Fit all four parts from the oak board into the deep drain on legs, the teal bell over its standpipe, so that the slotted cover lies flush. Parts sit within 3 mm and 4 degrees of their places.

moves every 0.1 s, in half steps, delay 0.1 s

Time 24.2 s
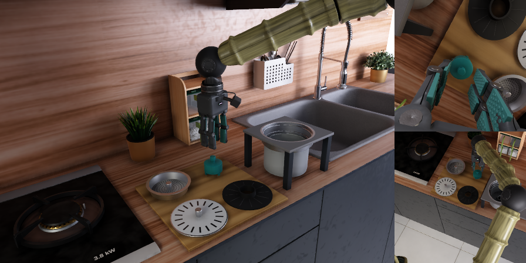C523 R506593463500600500432500426042e615493431

R499498498
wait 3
R495516499
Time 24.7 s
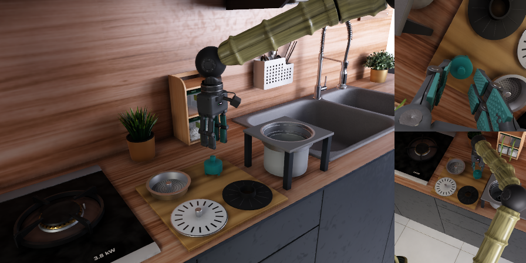C523 R506593463500600500432500426042e615493430

R490534499
R491548501
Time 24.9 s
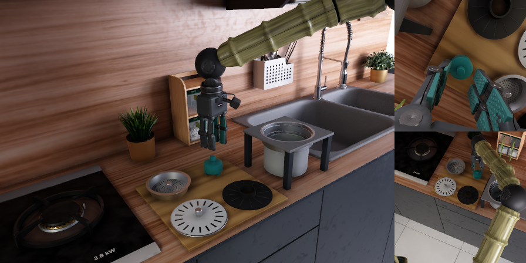C523 R505596463500600500432500426042e613495431

R496552500
R498542501
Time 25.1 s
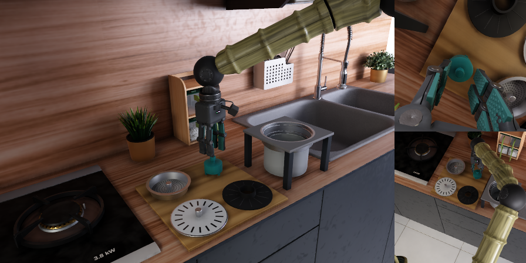C523 R505603463500600500432500426042e611498431

R500532500e495520507
R500522500
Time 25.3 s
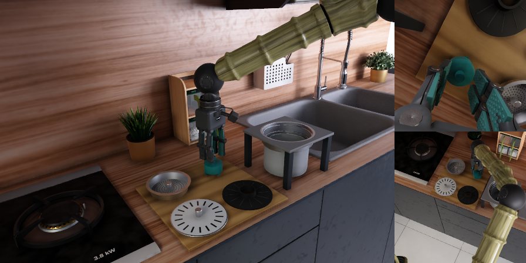C523 R504606463500600500432500426042e610500432

R502516499
hold
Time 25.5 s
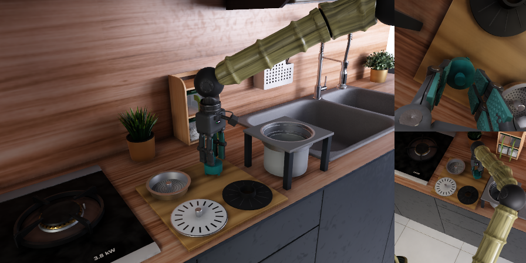C523 R505608463500600500432500426042e610501432

hold
hold
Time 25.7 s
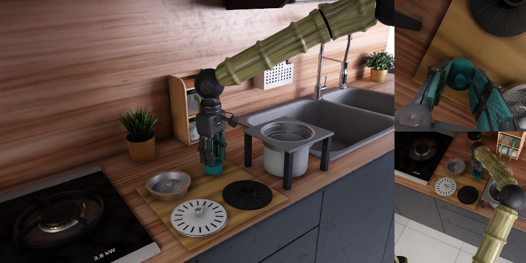C523 R505608463500600500432500426042e610501432

R500500500500500500460
R500500500500500500460
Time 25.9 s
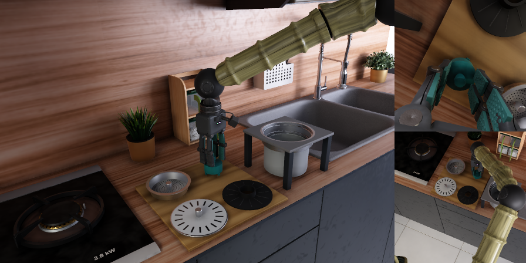C523 R505608463500600500432500426036e610501432

R499500498500500500460
hold
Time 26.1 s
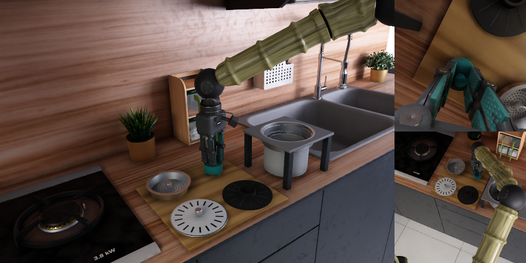C523 R505608463500600500432500426014e610501432

hold
hold
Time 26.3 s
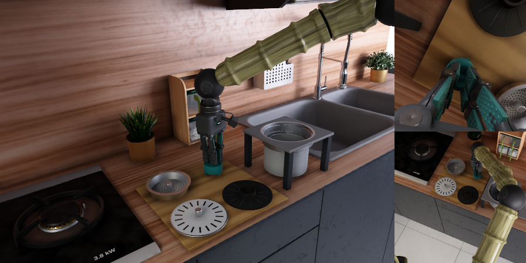C523 R505608463500600500432500426013e610501432

hold
hold
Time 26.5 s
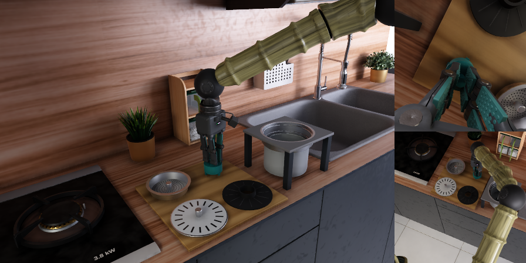C523 R505608463500600500432500426013e610501432

R503478501
R507454500
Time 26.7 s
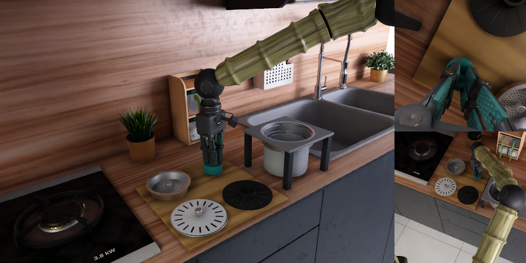C523 R505607463500600500432500426013e611500432

R513426499e528464496
R520408498e534456494
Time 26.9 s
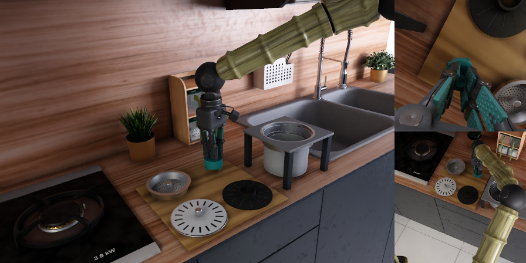C523 R507597463500600500432500426013e613496431

R525400499e539450491
R530400499e541452490
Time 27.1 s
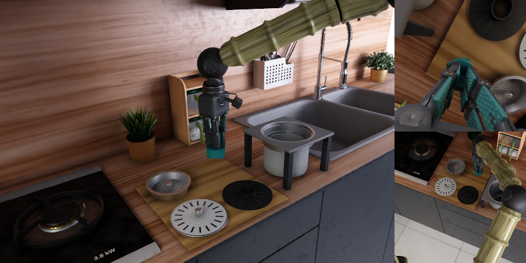C523 R509586463500600500432500426013e618490430

R537402500e548454491
R548410500e556454493
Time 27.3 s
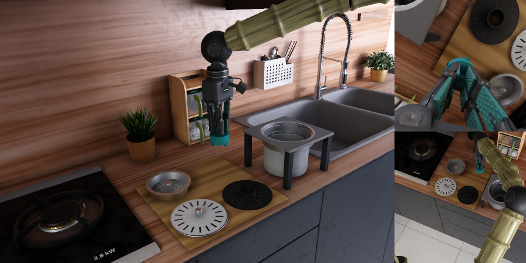C523 R514575463500600500432500426013e623485429

R570434501e573458499
R590462504e589466507
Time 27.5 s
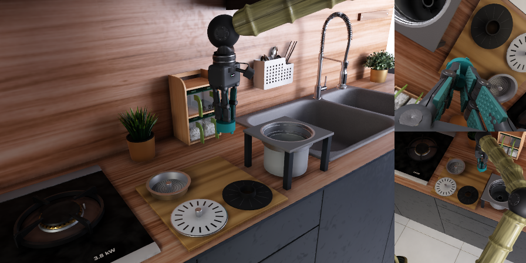C523 R519570464500600500432500426013e631480429

R603484503e598476510
R606496504e600484509
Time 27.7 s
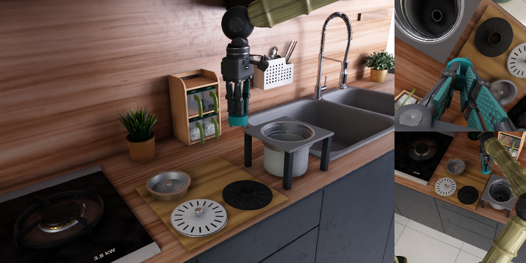C523 R533568464499600500432500426013e642478430

R606502504e599490508
R603506503e596494507
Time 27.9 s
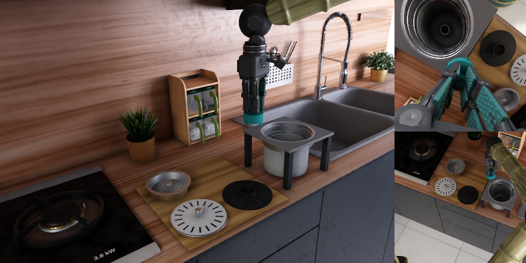C523 R542568465499600500432500426013e653476431

R596512503e589500507
R584520502e576504505
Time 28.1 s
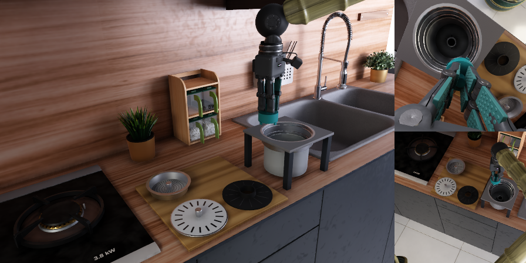C523 R552569465499600500432500426013e663476432

R561520502e555506503
R538514501e533506504
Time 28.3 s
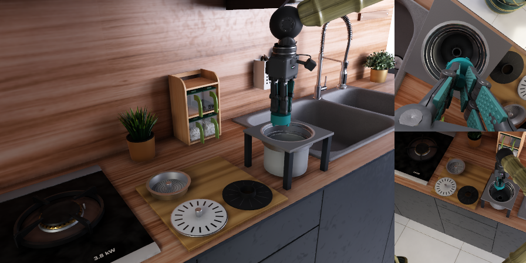C523 R560572465499600500432499426013e670477432

R516506500
hold
